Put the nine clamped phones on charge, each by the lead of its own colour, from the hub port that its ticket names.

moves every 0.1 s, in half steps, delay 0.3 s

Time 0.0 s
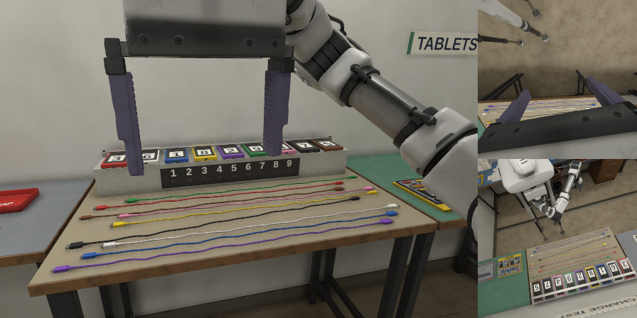C519 R495521307501600500408501461110e536499378

hold
B502503500
B507509500
B514518500
B520527500
B525534500
B528538500
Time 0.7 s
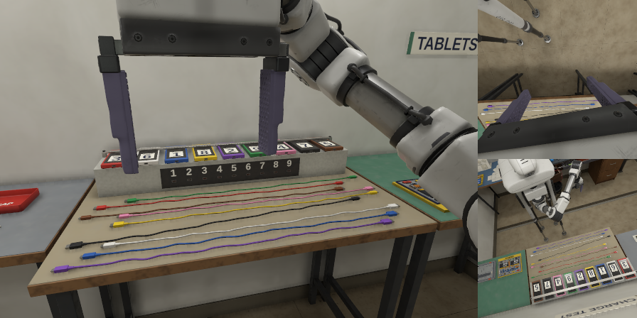C519 R491521308500600500408500461110e532499379

B529539500
B528537500
B524533500
B519526500
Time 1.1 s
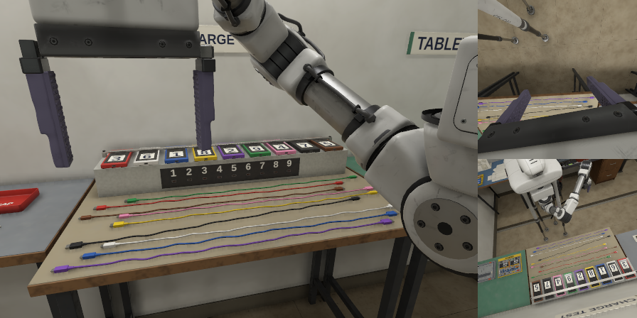C519 R473521312501600500408501461110e514499383

B513518500
hold
hold
hold
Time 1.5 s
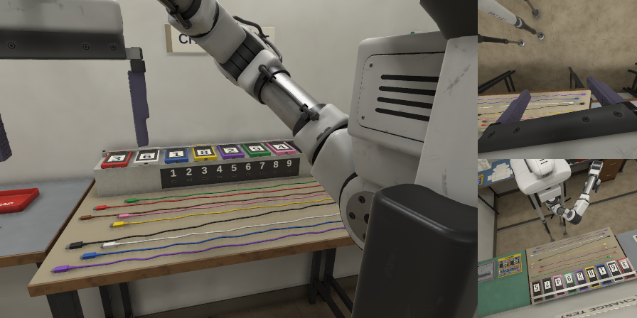C519 R459521315501600500408501461110e500499386

hold
hold
hold
hold
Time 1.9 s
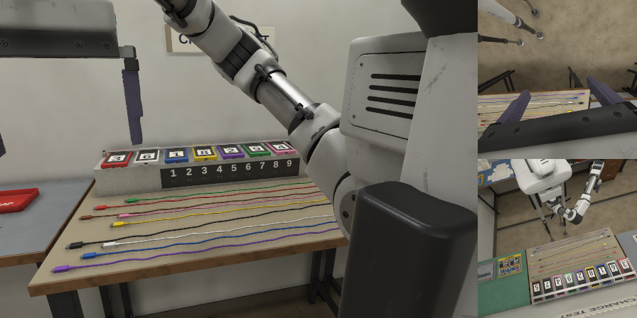C519 R460521315501600500408500461110e500499386

R496508511498506499460
R492520527495514497460
R483538555490528497460
R476552576486540497460
R468566595483550498460
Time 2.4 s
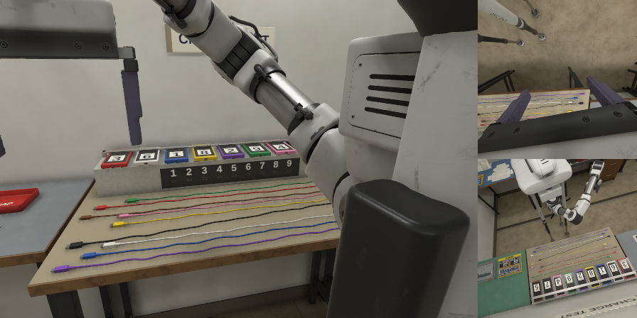C519 R459522317501600499407501464110e502500388

R465574604480556498460e585544556
R465576609479558500463e596538550
R466574611480558503500
R465574609479558505500
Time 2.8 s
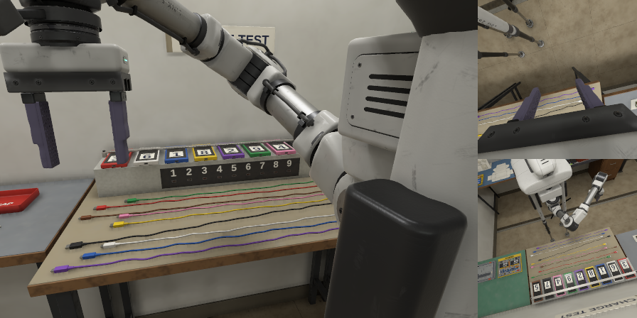C519 R454534333501599488400501492055e514511399

R463576608480558507500
R465576609481558510500
R465576609483558511500
R465576609484558512500
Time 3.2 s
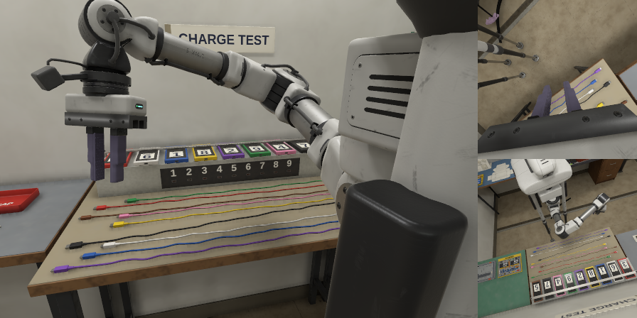C519 R447549355492596475406501533025e530522407

R465576609485558515500
R465574609489558517500
R465574609490558518500
R464574606490558518500
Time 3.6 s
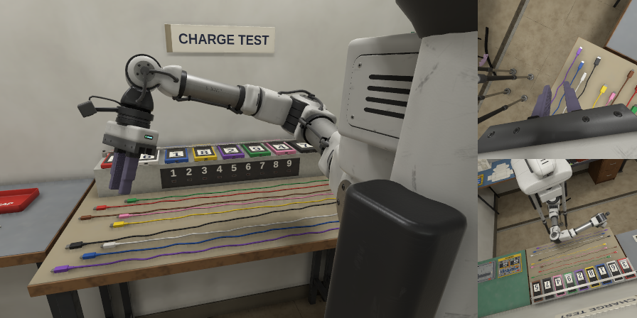C519 R440565377474592470426501568025e542536410

R466574600492554518500
R471572573494542515500
R476564544499526511500
R483548518
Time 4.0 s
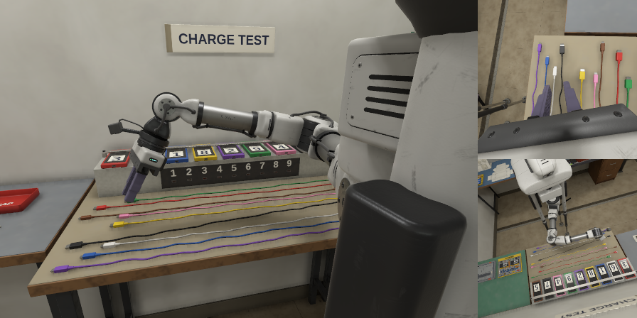C519 R433580399453585478459501591025e550547410

R491528504502504501500
R496512498
hold
hold
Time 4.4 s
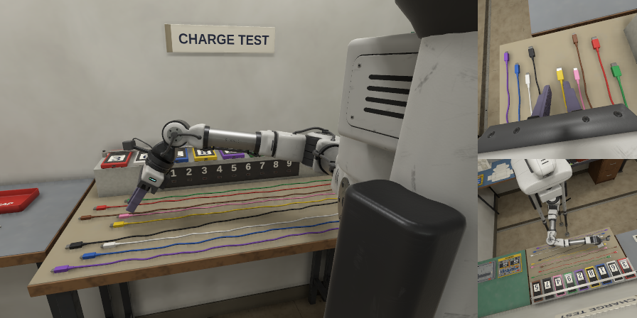C519 R429592407444582485474500597025e551553409

hold
R489510499
R478522499
R467536498
R463540496499502502500
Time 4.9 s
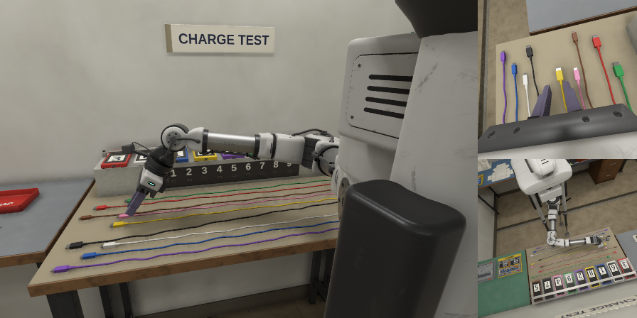C519 R429593407445582486475500597025e550554409

R472538496
R483530498
R493516501
R498506499
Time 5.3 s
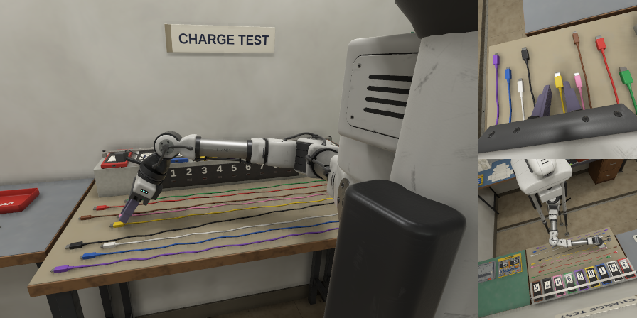C519 R422600406444582486475500597025e544557409

hold
R498502499500500500475
hold
hold
hold
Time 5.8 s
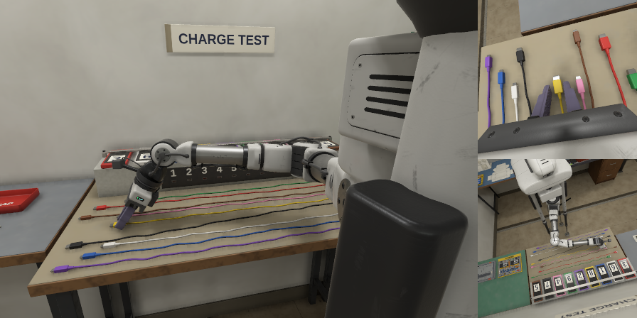C519 R421603406444582486476500597025e543558409

hold
R500502500
hold
hold
R499486502
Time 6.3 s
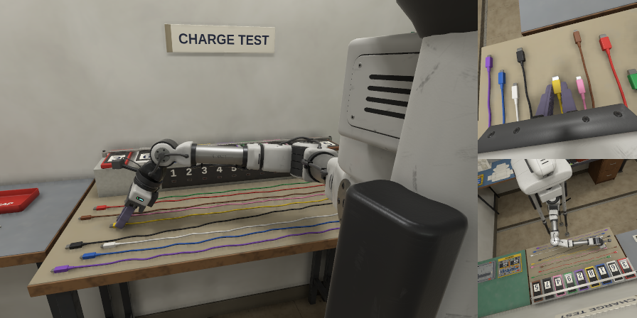C519 R421603406444581486476500597015e543558409

R502470505500504500500
R510462519500520500500
R519468536499538502500
R525478550499552502500
R528488557500558500500e527486501
R532494559500560500500e525488500
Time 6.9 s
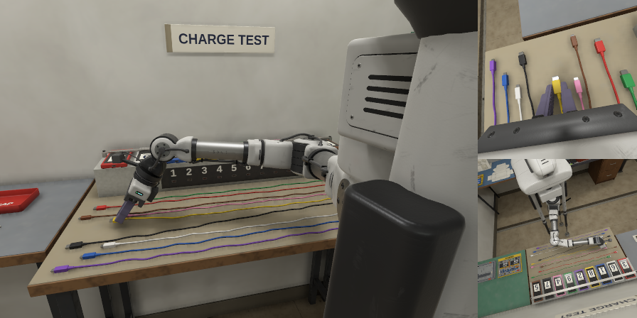C519 R422597408443582491484500599015e546554409

R533496560500560500500e516492500
R539496562500560500500e513488501
R544496561500560500500
R554496564500562500500
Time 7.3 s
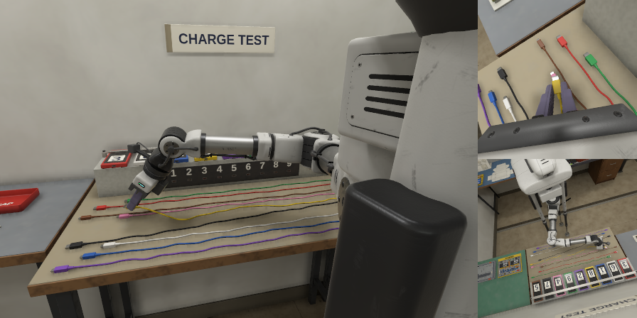C519 R428595420443581514524500597015e551551410

R564496567500562500500
R578496570500560500500
R594498570500560500500
R611498568498554499500
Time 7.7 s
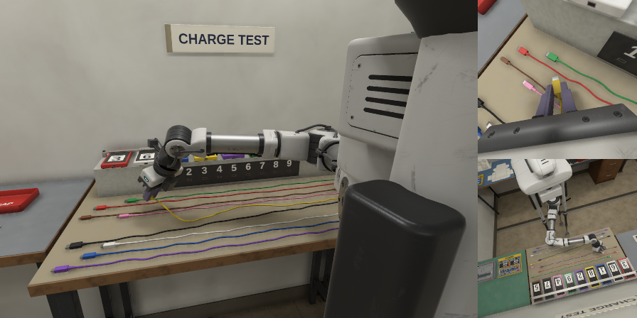C519 R438594432454581536563500578015e555550409

R623500563498546499500
R632500555500536500500
R635502545500526500500
R638500535500516500500
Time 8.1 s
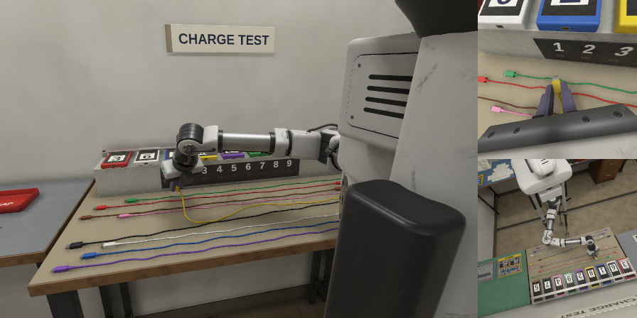C519 R458594446472582551588501548015e566550408

R640500532501512498500
R641500530499510497500
R639502529498510499500
R637500530500508500500e594496433
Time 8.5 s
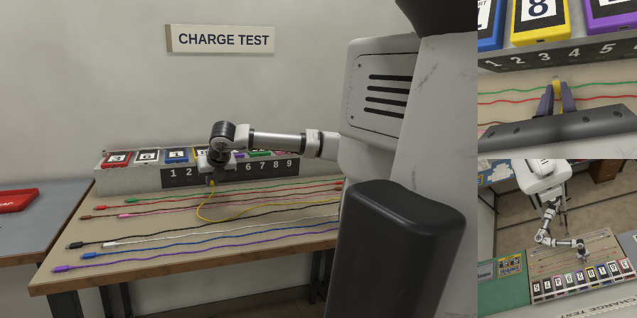C519 R486593455480581555595501533015e587551400

R631502527500508500500
R621502525500506500500
R607504522500506500500
R590504520
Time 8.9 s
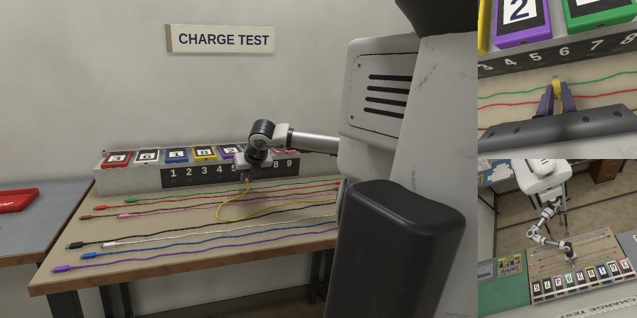C519 R514594460484581556596500526015e606550387

R571506521
R541504525
R514504528
R499500527
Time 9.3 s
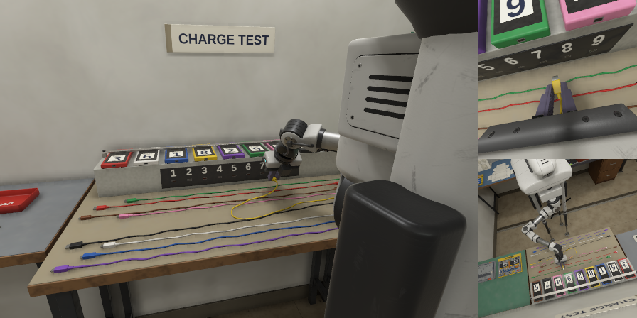C519 R535594464486581556597501523015e615551377

R496500520
hold
hold
R500500500
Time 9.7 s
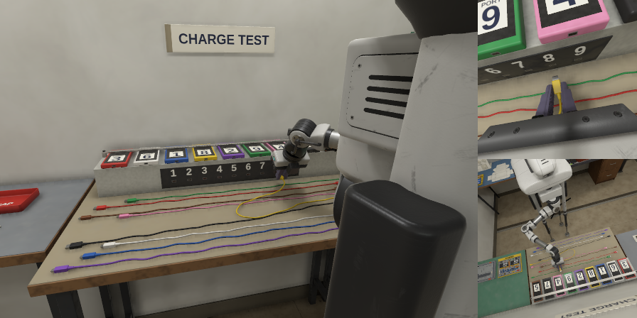C519 R538595469486581556597501523015e614551378

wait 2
R495498509499502497500
R493496517499504497500
R493496521
R497500519
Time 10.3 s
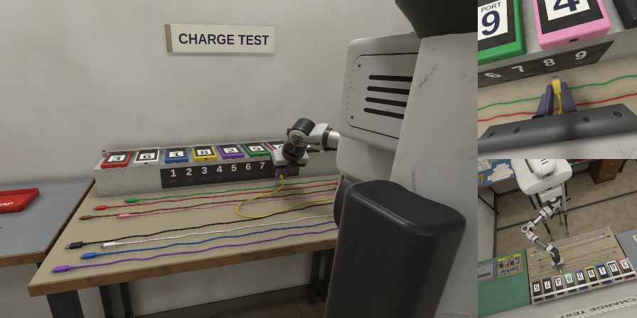C519 R538595470486581556597501523015e613551379

R495500522
R494500524
R495500522
R497500521
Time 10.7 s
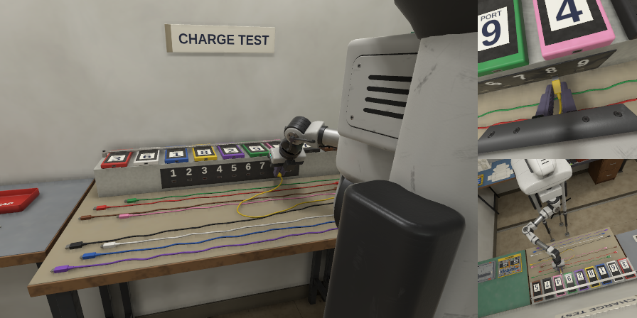C519 R536595474488582556598500522015e610550382

R498500512
R501500503
hold
hold
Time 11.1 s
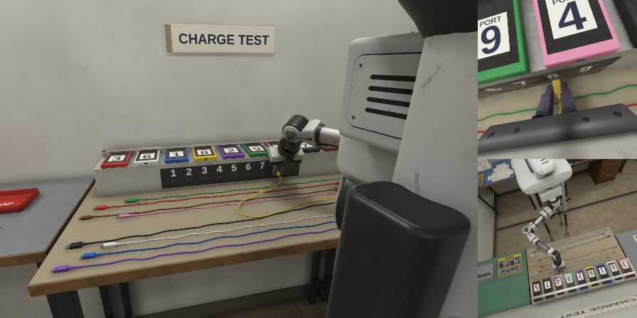C519 R536595476488583555598500522015e609550384

R500500500500500500500
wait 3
R500500500500500500510
hold
hold
R501498498
R502490492
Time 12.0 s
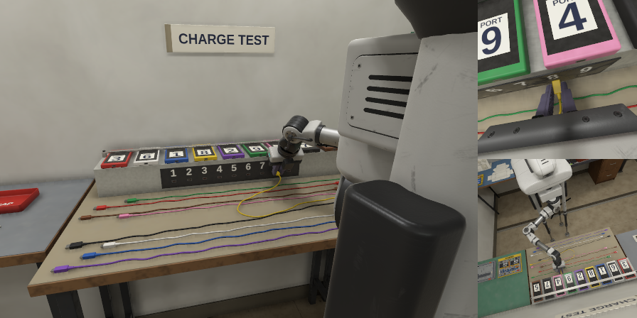C519 R536595476488582556598500522015e609550383

R507478483500502500500
R520466463500512500500
R536462442500526500500
R556468428500540500500
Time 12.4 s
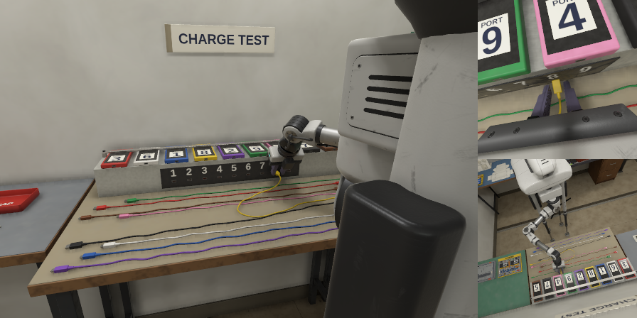C519 R536594475488582556598500522025e610549382

R568480423500550500500
R574490420500558500500
R575496418500560500500
R575498418498560499500
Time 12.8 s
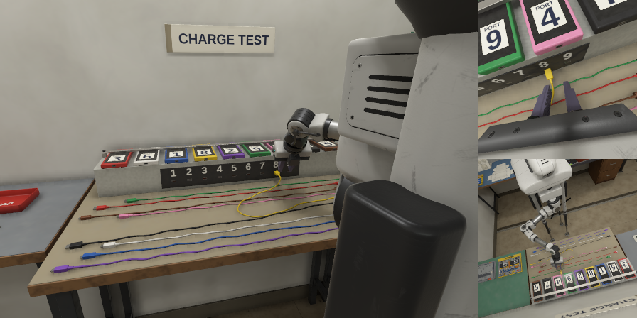C519 R544587463499582557600500502025e617546375

R575500418498558499500
R575502418500558500500e523494462
R576504416499558502500e523460462
R576504416497560501500e523420458
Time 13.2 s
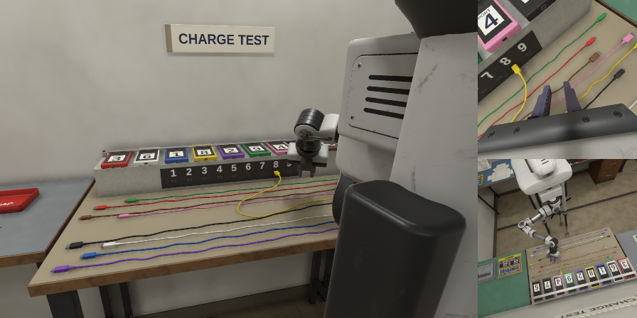C519 R559585447522582553592500462025e622545367

R576504416498560499500e516396459
R576506416498560499500e512398454
R577504419498560499500e507410454
R574506420498558499500e509434450
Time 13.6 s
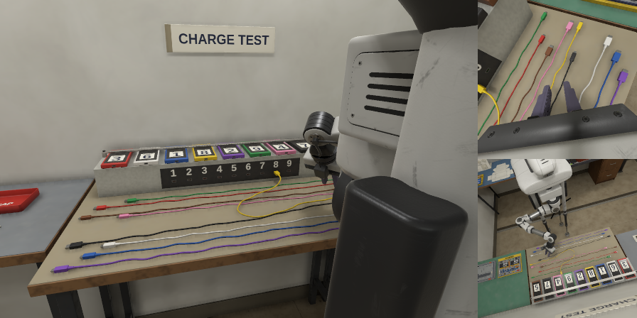C519 R574586430541582541570500429025e627533359

R570510427500554500500e511466451
R556524444500540500500
R539536467499526502500
R522536485
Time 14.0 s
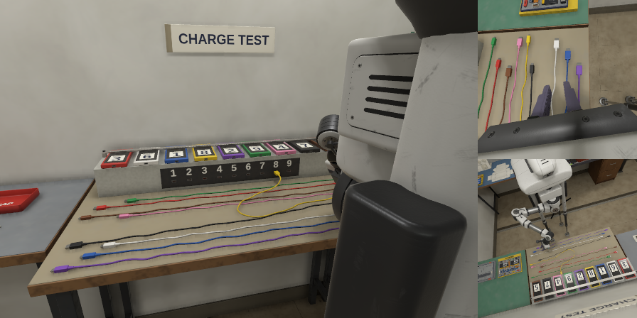C519 R589587414554581521537500407025e628519349

R511524497498504499500
R504512500
hold
hold
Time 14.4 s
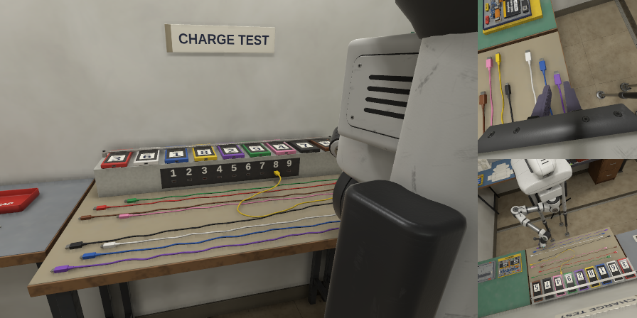C519 R596593407556582512521500402025e630522345

hold
R505508503
R512520507
R520532509
